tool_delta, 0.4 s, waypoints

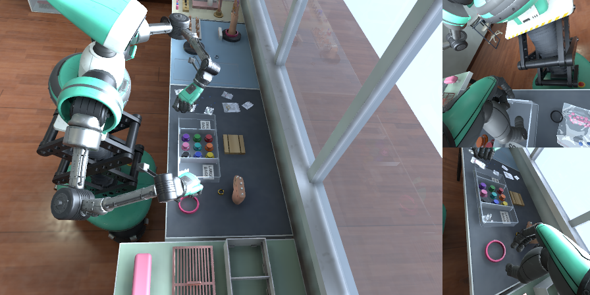R 5 911 513, 0 100 0, 59 0 81, 30, tips 16 24 124, 23 69 125, 6 70 125, -10 40 66, -21 39 60. L -19 988 981, 1 100 -1, 77 0 64, 23, tips 16 -21 107, 17 -73 107, 6 -43 74, -10 -40 66, -21 -39 60. Base. Camera 1827, 11 78 62, 99 -14 0

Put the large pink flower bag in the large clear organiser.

R500500500500500500501t500499500i500501500m500500500r500500500l501500500 L525514500500501552499t500500500i500500500m500500499l500500500 B500500500
